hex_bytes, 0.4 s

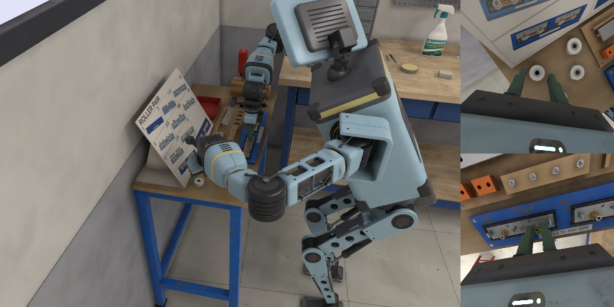R 93 912 1307, 0 100 -1, 21 1 98, 17. L -102 908 1049, -23 90 36, 84 -1 54, 44. Base. Camera 951, 1 61 79, 100 -1 0

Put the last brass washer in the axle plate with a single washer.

7FE7FD868800800800E178008008008008008009AC800800800
